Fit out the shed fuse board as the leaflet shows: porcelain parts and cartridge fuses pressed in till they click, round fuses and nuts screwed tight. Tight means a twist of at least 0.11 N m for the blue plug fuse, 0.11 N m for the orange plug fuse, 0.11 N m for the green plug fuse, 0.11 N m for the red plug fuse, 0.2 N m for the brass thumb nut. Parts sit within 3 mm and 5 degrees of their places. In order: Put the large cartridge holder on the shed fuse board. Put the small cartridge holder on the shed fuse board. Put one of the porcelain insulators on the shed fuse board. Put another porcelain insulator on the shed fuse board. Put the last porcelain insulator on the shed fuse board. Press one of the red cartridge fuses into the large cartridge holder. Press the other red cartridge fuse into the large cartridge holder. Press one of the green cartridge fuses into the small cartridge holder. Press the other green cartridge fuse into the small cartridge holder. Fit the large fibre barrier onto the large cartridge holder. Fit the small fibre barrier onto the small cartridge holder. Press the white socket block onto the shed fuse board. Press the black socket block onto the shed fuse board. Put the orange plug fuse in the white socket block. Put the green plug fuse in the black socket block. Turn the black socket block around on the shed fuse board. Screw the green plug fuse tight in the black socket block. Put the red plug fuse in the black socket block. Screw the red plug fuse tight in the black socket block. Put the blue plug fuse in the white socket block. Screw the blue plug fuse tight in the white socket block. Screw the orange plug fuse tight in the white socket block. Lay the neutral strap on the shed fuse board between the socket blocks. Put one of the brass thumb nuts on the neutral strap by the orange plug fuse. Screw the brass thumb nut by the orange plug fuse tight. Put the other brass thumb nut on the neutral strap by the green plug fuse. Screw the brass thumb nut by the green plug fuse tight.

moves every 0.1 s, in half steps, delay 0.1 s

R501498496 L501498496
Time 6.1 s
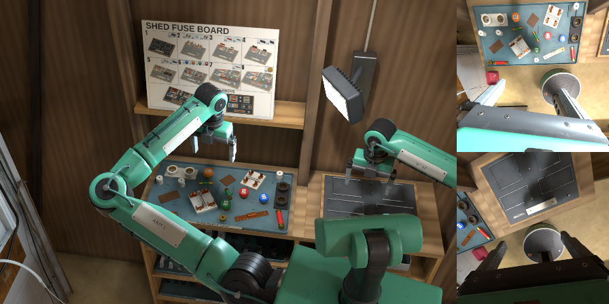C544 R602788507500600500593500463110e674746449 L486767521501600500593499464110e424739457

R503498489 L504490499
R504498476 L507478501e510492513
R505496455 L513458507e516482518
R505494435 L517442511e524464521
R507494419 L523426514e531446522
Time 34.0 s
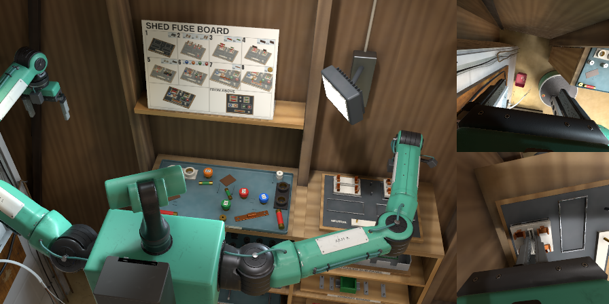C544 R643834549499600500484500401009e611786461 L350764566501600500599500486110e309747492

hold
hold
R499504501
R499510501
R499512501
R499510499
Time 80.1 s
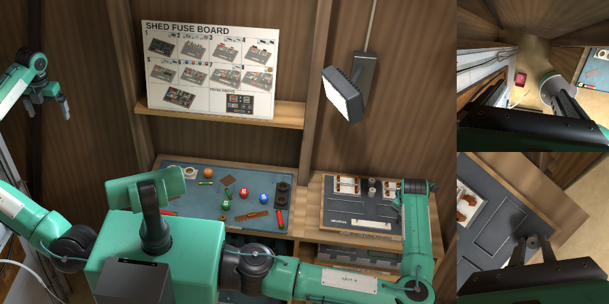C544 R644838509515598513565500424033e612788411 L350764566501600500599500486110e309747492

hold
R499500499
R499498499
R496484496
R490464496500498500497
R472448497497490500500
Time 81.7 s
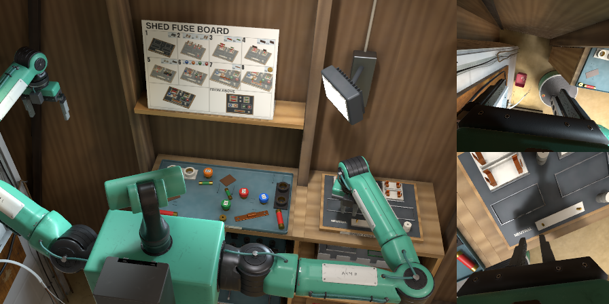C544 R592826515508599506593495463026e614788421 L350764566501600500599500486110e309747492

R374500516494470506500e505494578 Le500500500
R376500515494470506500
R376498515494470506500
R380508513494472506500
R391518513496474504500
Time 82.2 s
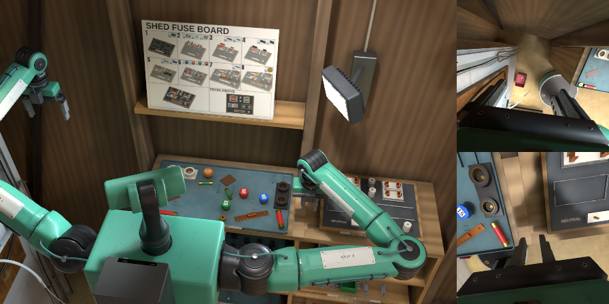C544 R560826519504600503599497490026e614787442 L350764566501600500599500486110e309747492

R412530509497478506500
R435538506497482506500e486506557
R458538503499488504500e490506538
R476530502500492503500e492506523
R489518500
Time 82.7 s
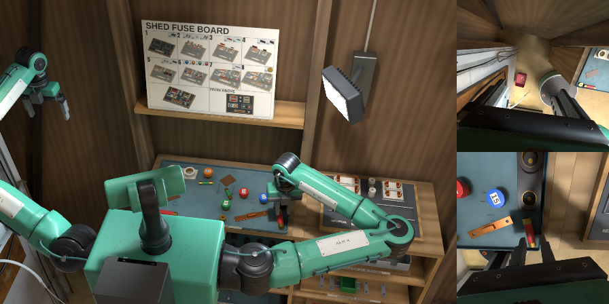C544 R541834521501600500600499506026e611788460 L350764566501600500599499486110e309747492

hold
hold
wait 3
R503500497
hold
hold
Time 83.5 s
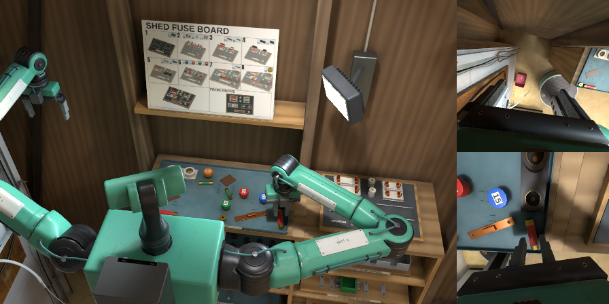C544 R541836521500600500600500507026e611788460 L350764566501600500599499486110e309747492

hold
R497508500
R494518500500498500500
R494526500
R497530497
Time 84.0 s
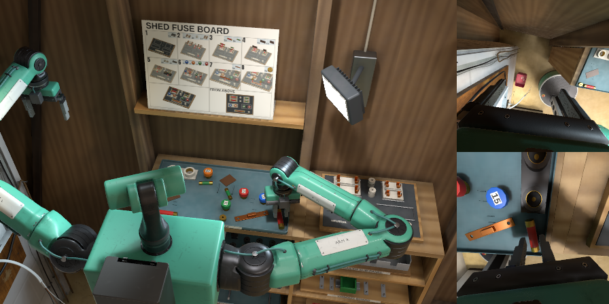C544 R540839522500600500600500508026e611789461 L350764566501600500599499486110e309747492

R500528497
R501520499
R501510499
hold
hold
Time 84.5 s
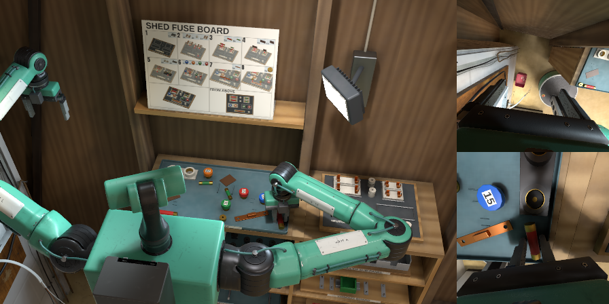C544 R540844522500600500600500508026e611791461 L350764566501600500599499486110e309747492

R499498499499500499474
hold
hold
hold
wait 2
R500484497
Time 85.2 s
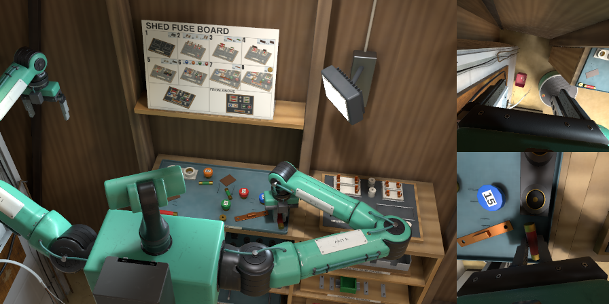C544 R540844522500600499600500508019e611791462 L350764566501600500599499486110e309747492

R501470499
R501462499501510501500
R506462500501520501500
R516454504500532500500
R527446513500542500500
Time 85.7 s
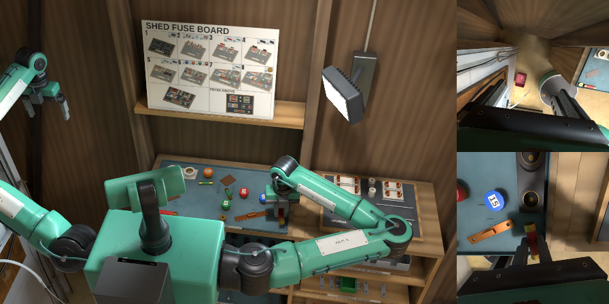C544 R541836522500600500600500498019e611789461 L350764566501600500599499486110e309747492

R545448525500550500500
R561456535501554499500e504484487 Le503498503
R574472542501554499500e504486484
R578486543501554499500
R581496543500556500500
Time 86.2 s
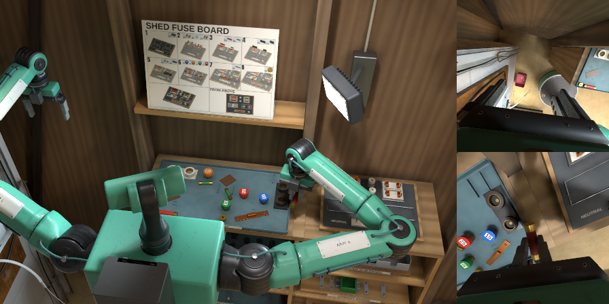C544 R555826530500600500589500454019e612785458 L350764566501600500599499486110e309747492

R581500546500556500500
R581502546503556500500
R581504546503556500500
R581504546503556500500
R579502548503554500500
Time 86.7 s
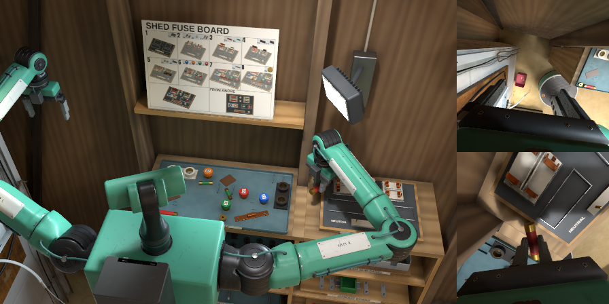C544 R576826543499600501554501416019e612786457 L350764566501600500599499486110e309747492

R577502548503554500500
R577502548503556500500
R571504545503552500500
R564504541503546500500e492496528
R551506536501540499500e490494533
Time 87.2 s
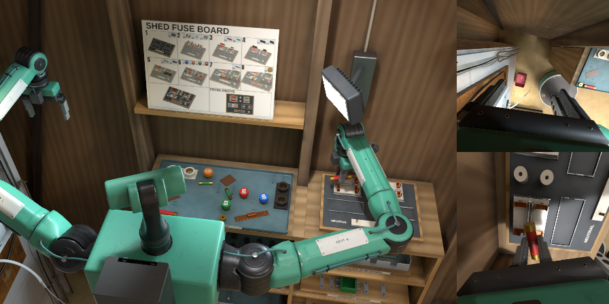C544 R596827555498600503509503400019e611787462 L350764566501600500599499486110e309747491

R541506532499534499500
R526508522497526497500
R511506514497518497500
R503504506
R500500500500502500500
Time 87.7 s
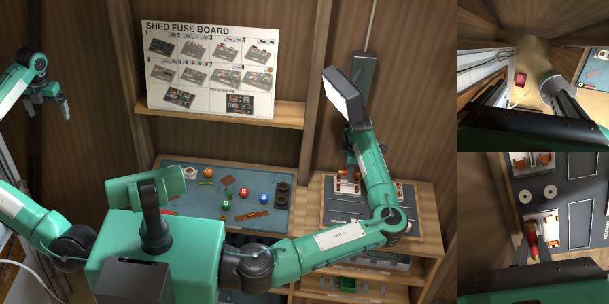C544 R604829562500600501483501401019e609786468 L350764566501600500599499486110e309747491

hold
hold
R497504497
R494510494500500503500
R496512496
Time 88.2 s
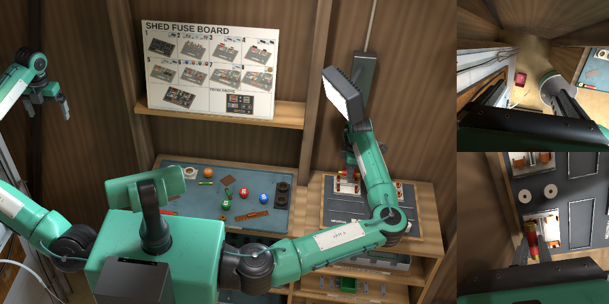C544 R604830562499600501483501401019e609786469 L350764566501600500599499486110e309747491

R497510497
R499510499
R500510497
R500514497
R499518499
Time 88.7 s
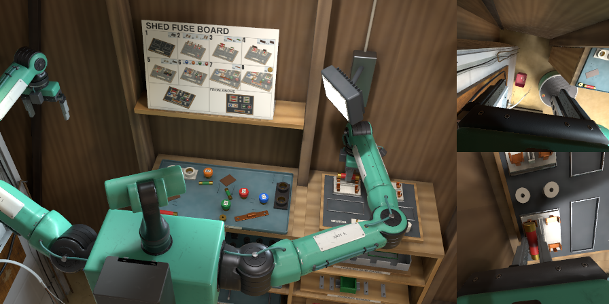C544 R603834562498600501483501401019e609788468 L350764566501600500599499486110e309747491

R499524499
R499530499
R500524497
hold
R500510497
R500502497
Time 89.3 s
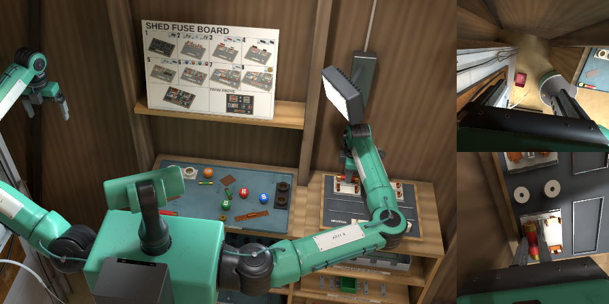C544 R603836562498600502483501401019e609788468 L350764566501600500599499486110e309747492

R500500497
hold
hold
hold
R500500497500500500510
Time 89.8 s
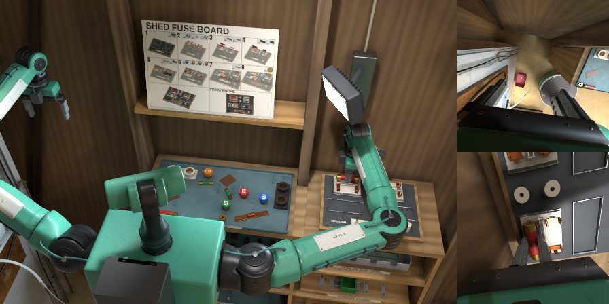C544 R603836562498600501483501401019e609788468 L350764566501600500599499486110e309747491

R500500497500500500506
hold
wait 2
R500496500
R500494500
R499478499
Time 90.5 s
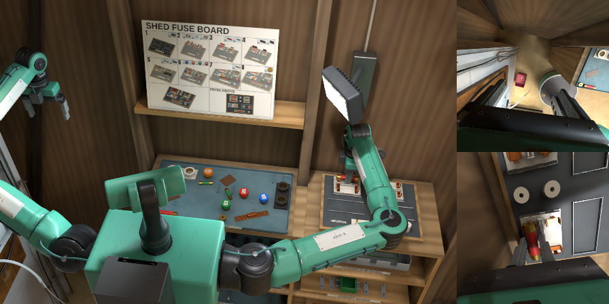C544 R603836562498600501483501401025e609788468 L350764566501600500599499486110e309747491

R496464493
R481460470506500503500
R464466448509500506500
R447478439507500507500
R433490448504500507500
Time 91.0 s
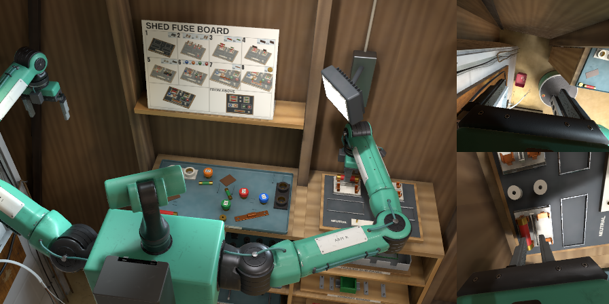C544 R600829556497600504483503402025e611787462 L350764566501600500599499486110e309747491

R426500461500500506500
R425502468496500504500
R418506475493500504500e496494510
R409506478492500503500
R414504482493500501500
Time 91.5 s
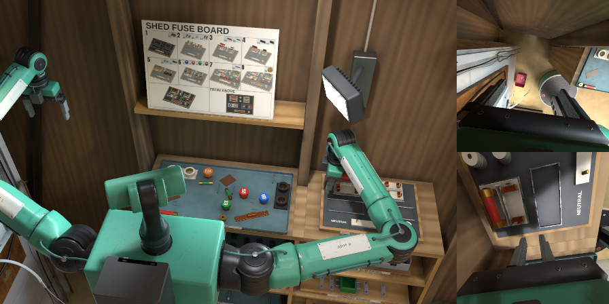C544 R581829546493600503483502401025e612787456 L350764566501600500599499486110e309747492

R419506485494500503500
R422504488
R419504488497500503500
R419502488496500501500
R421500489496500501500
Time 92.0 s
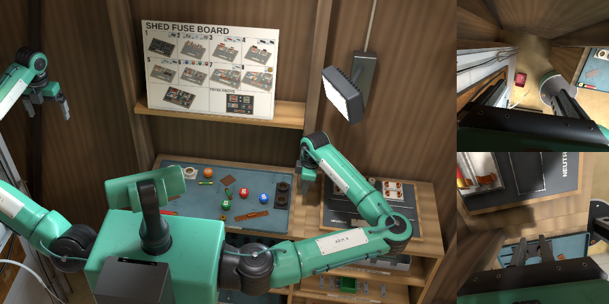C544 R559830543491600499483497402025e610787463 L350764566501600500599499486110e309747492

R422498491496500501500e483494545
R424498492496500501500e483492545
R424498492494500500500
R422496493494500500500
R424496495494500500500
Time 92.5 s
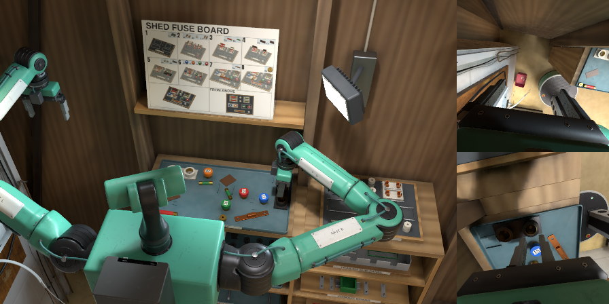C544 R539830541491599495483493402025e606786475 L350764566501600500599499486110e309747491

R421496495493500499500
R419496493492500500500
R421494495492500500500
R421494495493500499500e454488564
R418494495493500499500
